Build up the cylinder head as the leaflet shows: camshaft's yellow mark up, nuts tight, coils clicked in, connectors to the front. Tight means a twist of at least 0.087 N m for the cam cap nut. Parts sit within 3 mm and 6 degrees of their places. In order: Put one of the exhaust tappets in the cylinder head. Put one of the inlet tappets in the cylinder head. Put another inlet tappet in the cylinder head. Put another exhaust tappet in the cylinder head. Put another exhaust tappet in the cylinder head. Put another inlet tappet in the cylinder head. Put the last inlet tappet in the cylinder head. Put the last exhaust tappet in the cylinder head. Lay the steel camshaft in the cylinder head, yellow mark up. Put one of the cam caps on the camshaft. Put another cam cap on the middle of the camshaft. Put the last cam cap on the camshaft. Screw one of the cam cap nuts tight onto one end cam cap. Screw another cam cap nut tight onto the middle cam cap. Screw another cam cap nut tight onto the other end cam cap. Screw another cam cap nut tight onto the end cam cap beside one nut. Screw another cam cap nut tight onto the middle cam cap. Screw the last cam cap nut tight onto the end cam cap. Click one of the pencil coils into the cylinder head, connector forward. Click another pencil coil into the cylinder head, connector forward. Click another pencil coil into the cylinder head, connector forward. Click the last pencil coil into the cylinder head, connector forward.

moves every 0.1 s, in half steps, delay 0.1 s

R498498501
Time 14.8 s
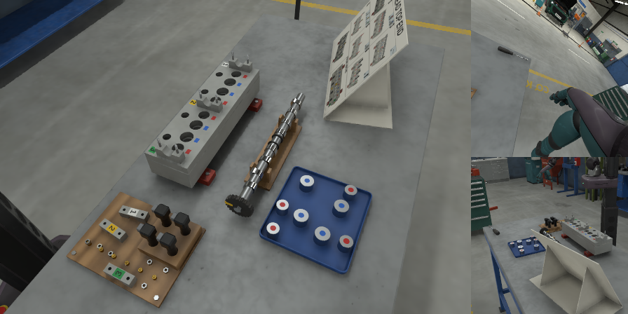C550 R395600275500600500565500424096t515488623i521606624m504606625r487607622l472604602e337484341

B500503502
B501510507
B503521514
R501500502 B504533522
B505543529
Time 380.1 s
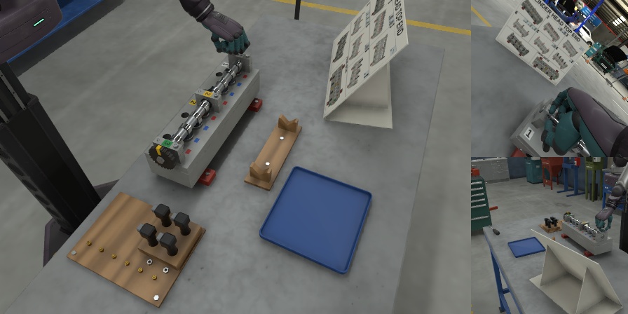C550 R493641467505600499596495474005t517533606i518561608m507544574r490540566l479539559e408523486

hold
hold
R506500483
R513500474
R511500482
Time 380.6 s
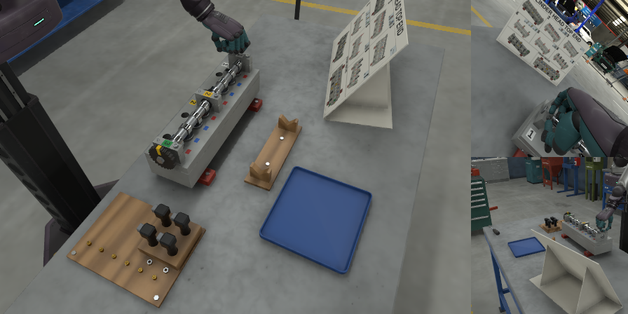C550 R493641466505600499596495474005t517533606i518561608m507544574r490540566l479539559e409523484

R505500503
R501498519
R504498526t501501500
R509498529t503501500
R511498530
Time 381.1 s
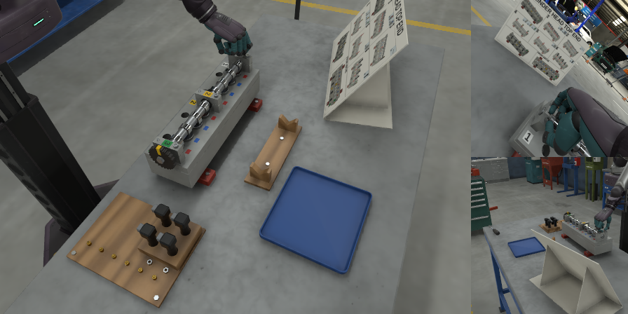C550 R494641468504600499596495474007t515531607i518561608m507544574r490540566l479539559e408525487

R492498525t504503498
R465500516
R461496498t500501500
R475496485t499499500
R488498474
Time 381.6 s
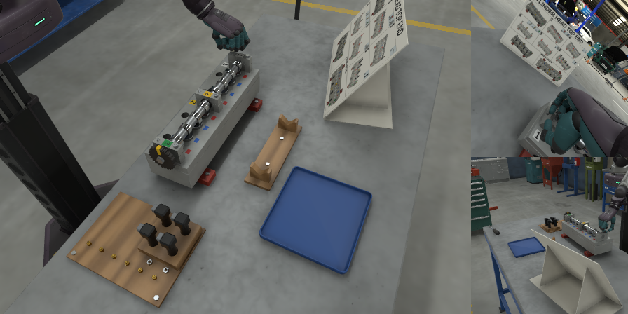C550 R491641471505600499596495474004t518534606i518561608m507544574r490540566l479539559e405524489

R492500473t499499500
R486502467
R485502463e524478465
R502500459e526492470
R524502457e525512482
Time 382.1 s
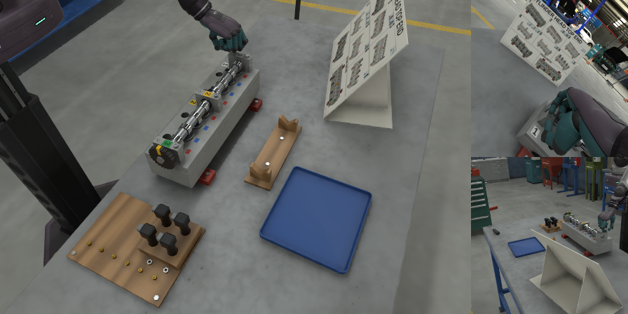C550 R491641470505600499597495476005t517532606i519562607m507544574r490540566l479539559e408520484

R525502465i499499501
R515500491
R507498522
R502500532
R508500533e478532538
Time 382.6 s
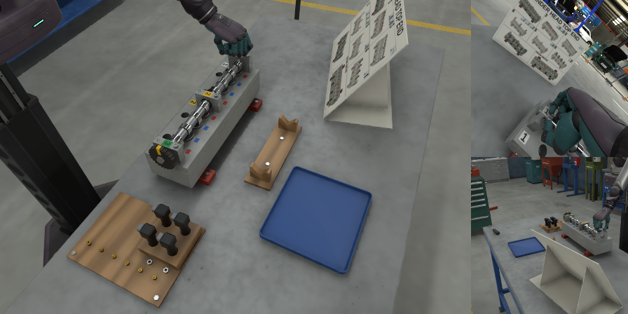C550 R495641465505600498596495473004t513533606i518561608m507544574r490540566l479539559e408525486

R507500535t505500501e478532536
R489500534e473518532
R468502535t512500501
R465502524t515500500
R477500492t507501499
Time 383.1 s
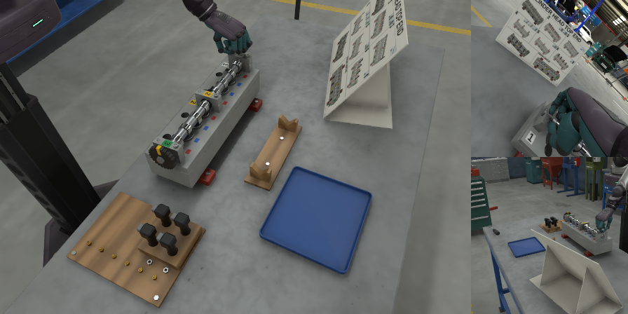C550 R493641471505600499596495474005t517532607i518561608m507544574r490540566l479539559e404526490

R487498472t499500499
R492496467t497500500
R487498470t497500500
R487498464i499500499
R504498460
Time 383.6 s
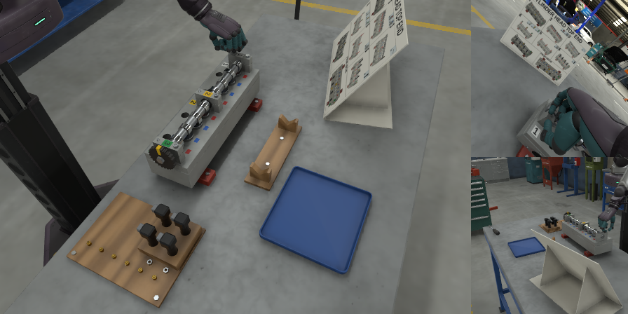C550 R491641470505600499597495475005t518533606i519561608m507544574r490540566l479539559e408521485

R526498457i499500499
R527498466
R518496478
R507498512
R505500528
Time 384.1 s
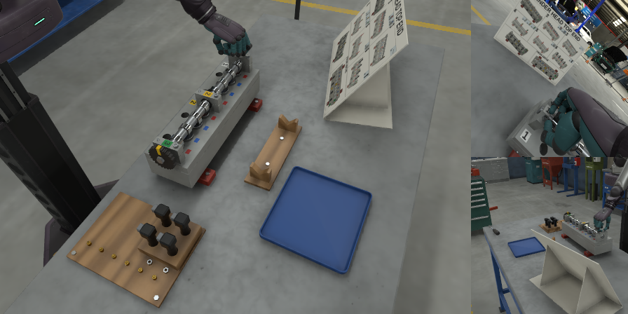C550 R494641464504600499596495473005t517532606i518561607m507544574r490540566l479539559e410523484

R510500534
R509500535
R490498532t507501500
R473498526t508502499
R465500499t502501499
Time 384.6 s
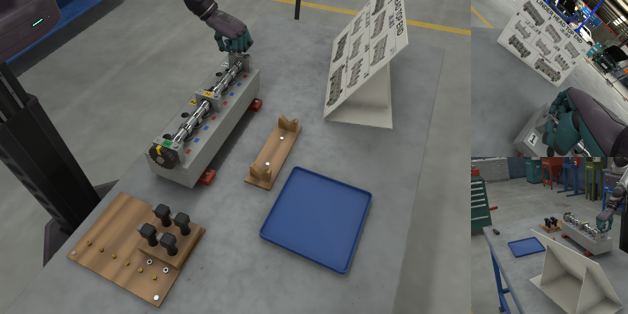C550 R495641471505600499596495474005t518532607i518561607m507544574r490540566l479539559e405527491

R475496483t499500500
R487496472
R491498473
R486502467
R485502463
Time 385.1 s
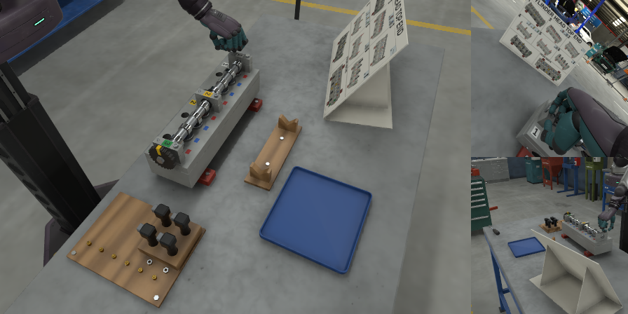C550 R491641470505600499597495474005t518533607i518562607m507544574r490540566l479539559e407521486

R502502459i500498501
R522504462i499496500
R530498495
R519500515
R506500526
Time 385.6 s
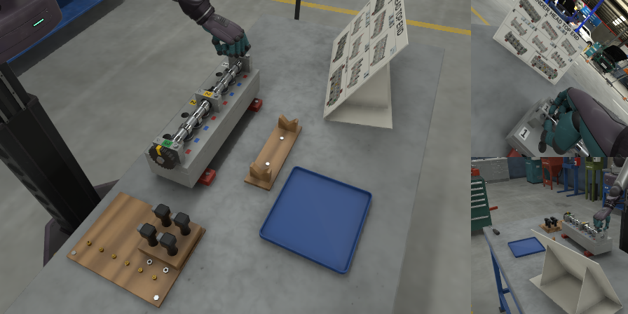C550 R494641464505600499596495474005t518533607i518561608m507544574r490540566l479539559e410523483

R503498528i500501500
R508498531
R508498531t506501500
R497498520t509501500
R483498508t510502499
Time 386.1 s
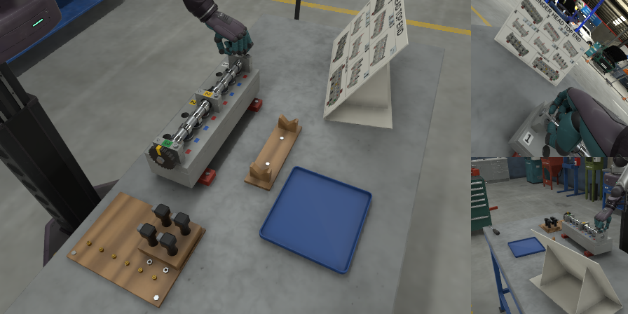C550 R495641467504600498596495474006t508532607i518561608m507544574r490540566l479539559e407526488

R481498503t514502499
Rt509503498
Rt501500500
Rt497499500
Rt496499501
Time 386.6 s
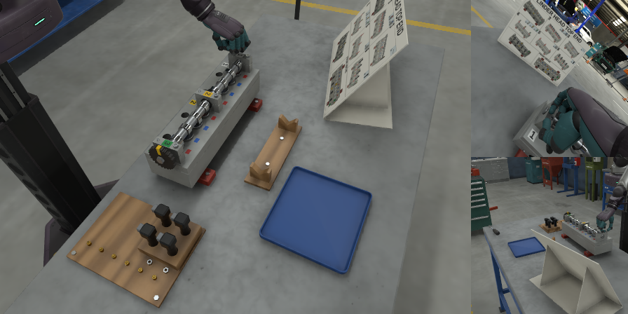C550 R493641468505600499596495474004t521533606i518561608m507544574r490540566l479539559e407523487

hold
Rt499500500
R496498501
R489500512
R484500521
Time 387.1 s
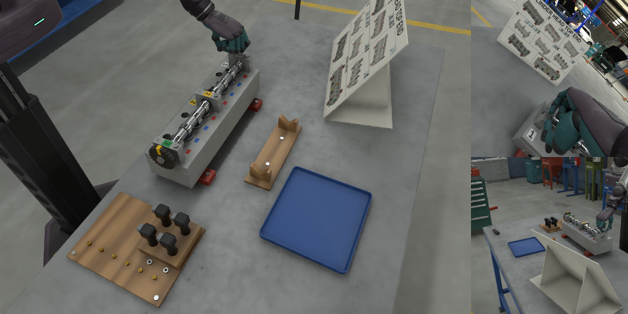C550 R493641468505600499596495474005t518533606i518561608m507544574r490540566l479539559e407524487

R484500512
R491500494
R496498476
R493498469
R487498464
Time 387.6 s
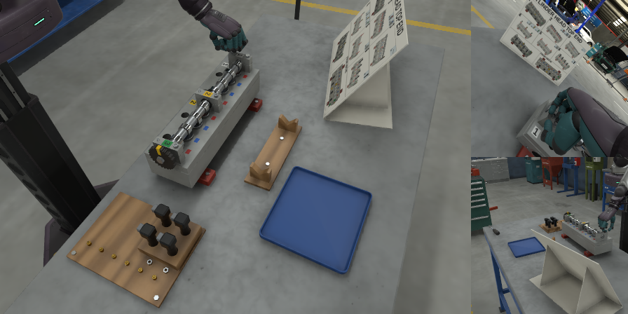C550 R491641470505600499597495474004t518533606i519561608m507544574r490540566l479539559e407522487

R484498459
R503498455
R523500452
R525500461i498499500
R514498485i498500500
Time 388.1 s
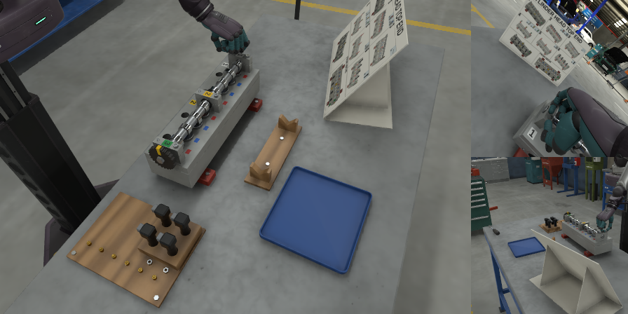C550 R493641463504600498596495474005t518533606i518561608m507544574r490540566l479539559e411521481

R507498522
R504500534i500500499
R508500531
R508498533
R489498534t507499501i500500501
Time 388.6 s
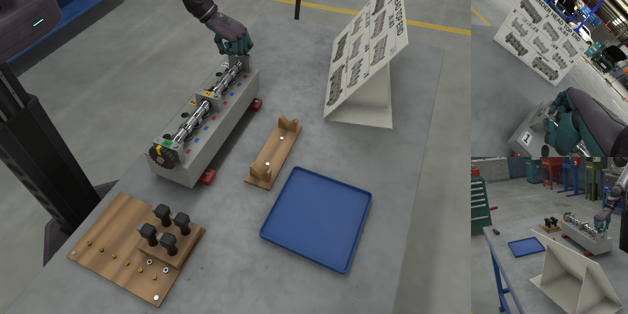C550 R495641466504600498596495473004t510533606i518561607m507544574r490540566l479539559e408526487

R469500533t509500501
R463500522t513499500
R477498494
R489498472t501500500
R494496467t498500500
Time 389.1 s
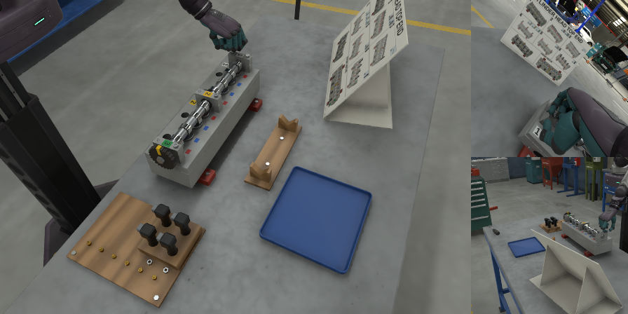C550 R491641470505600499596495474005t520533606i518561608m507544574r490540566l479539559e406523488

R488500466t497500500
R485500461e525476461
R500500459i499499499e527490468
R519500466e522512485
R530498495i500498499e502528515
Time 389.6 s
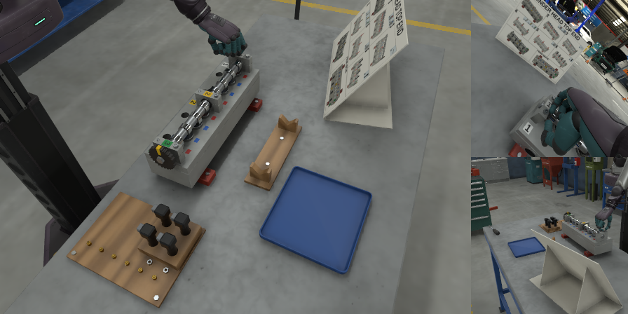C550 R492641463505600499596495474005t517533606i518562608m507544574r490540566l479539559e411519480

R519500515
R506500526
R501498527i500501500
R507498529
R508498531t506500500
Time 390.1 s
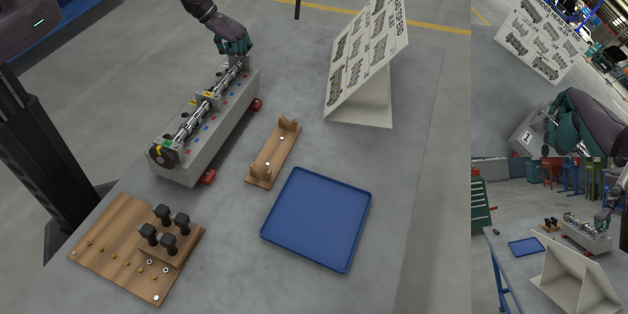C550 R495641466504600498596495474005t511533606i518561607m507544574r490540566l479539559e408525487

R490498532
R469500531t510501500
R468500521t514501500
R478500488t506501500
R489498472t499500500
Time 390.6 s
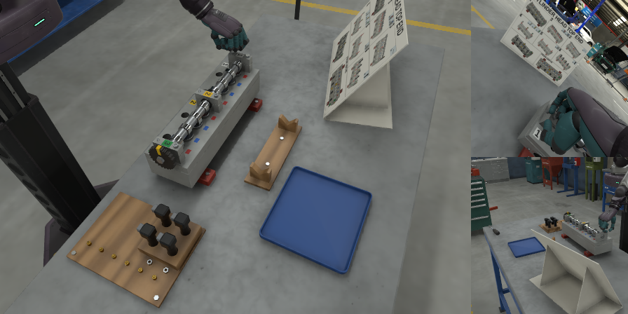C550 R491642471505600499596495474004t521533606i518561607m507544574r490540566l479539559e405525489

R492496467
R486500467
R483500461t499500500i499500501
R503500457
R522500456
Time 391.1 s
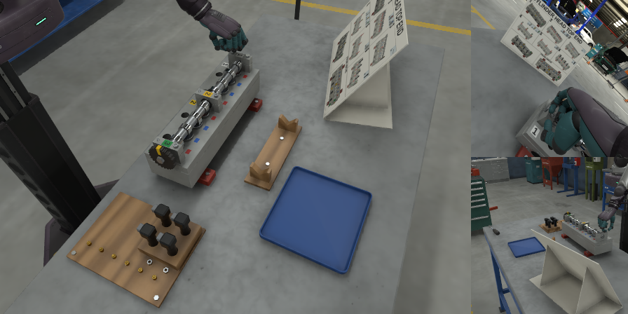C550 R491641470505600499597495476005t518533606i519562608m507544574r490540566l479539559e409519483

R524502465i498499501
R514500495
R506500524
R502500532i500500499
R507500531
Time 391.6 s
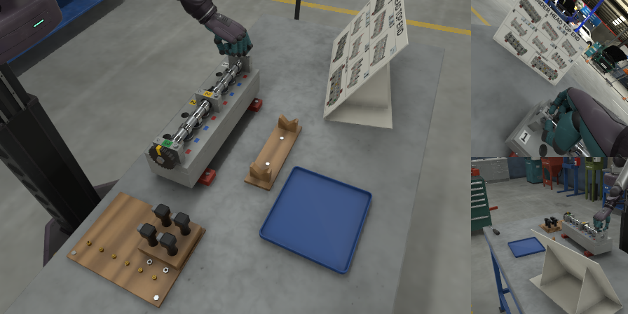C550 R495641465505600498596495473004t514533606i518561608m507544574r490540566l479539559e409524485

R508500531
R490500532t507500501
R469500533t509500500
R466500520t511500500
R478500496t509500499
